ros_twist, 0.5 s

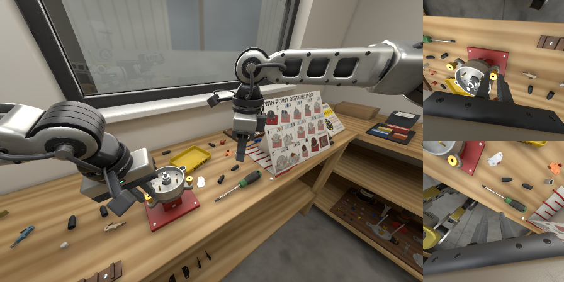R 399 -200 188, 0 0 -100, 85 -53 0, 25. L 387 52 131, 24 -19 -95, -7 97 -22, 16. Base. Head -18 31. Camera 125 -27 414, 82 -26 -51, -31 -95 0

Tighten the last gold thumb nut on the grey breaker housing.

right_twist: {linear: {x: 0.000, y: 0.000, z: 0.000}, angular: {x: 0.00, y: 0.00, z: 0.00}}
right_gripper: {position: 0.025}
left_twist: {linear: {x: -0.003, y: -0.004, z: -0.008}, angular: {x: 0.02, y: -0.03, z: -0.09}}
left_gripper: {position: 0.015}
cmd_vel: {linear: {x: 0.000, y: 0.000}, angular: {z: 0.000}}
head: {pan: 0.00, tilt: 0.00}
